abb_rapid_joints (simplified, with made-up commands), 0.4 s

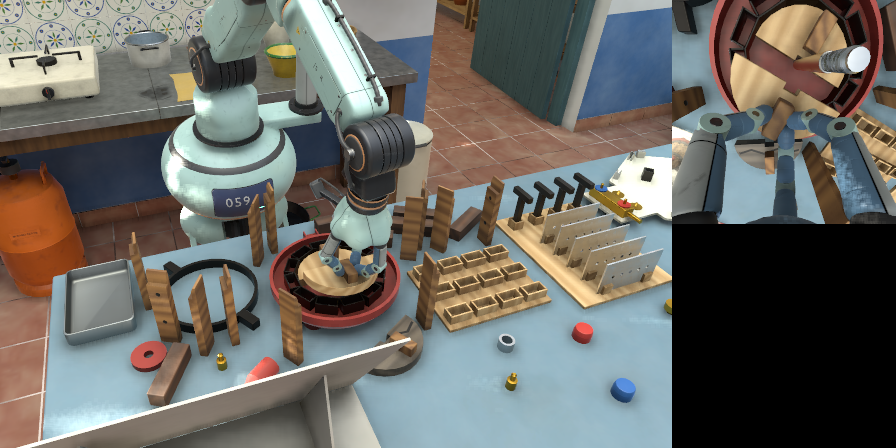R joints -9 38 80 -1 67 -80, 515 88 111, -21 -3 -98, -1 100 -3, 12, tips 0 -21 146, 8 7 143, -7 7 143. Torso joints 280. Base. Camera 1129 -180 687, -75 29 -59, 36 93 1
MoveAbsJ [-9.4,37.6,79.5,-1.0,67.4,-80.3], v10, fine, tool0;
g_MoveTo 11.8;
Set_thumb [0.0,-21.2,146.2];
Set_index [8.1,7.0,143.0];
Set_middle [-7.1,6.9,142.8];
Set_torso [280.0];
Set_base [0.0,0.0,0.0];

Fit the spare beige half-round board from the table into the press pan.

MoveAbsJ [-9.8,35.7,86.8,-1.0,62.0,-79.6], v80, fine, tool0;
g_MoveTo 0.0;
Set_thumb [0.0,0.9,134.3];
Set_index [9.0,-7.0,139.7];
Set_middle [-7.6,-8.6,138.5];
